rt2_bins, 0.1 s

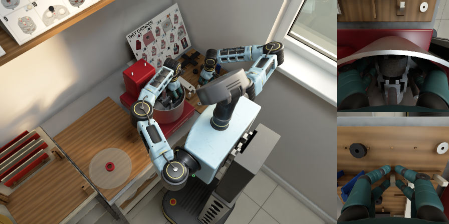R 336 -415 62, 0 0 -100, 8 100 0, 7, tips 19 -12 131, 19 12 131, -19 13 132, -19 -13 132. L 404 -169 161, 0 0 -100, -100 10 0, 73, tips 19 44 131, 19 -45 131, -19 -45 131, -19 44 131. Base. Camera -90 482 1311, 32 -41 -85, -78 -63 1

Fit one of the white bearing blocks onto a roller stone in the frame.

0 128 129 140 128 128 127 240 128 128 128 128 128 128 128 128 128 128 128 128 128 130 143 128 128 131 91 128 127 128 128 130 128 128 130 128 128 126 128 128 128 128
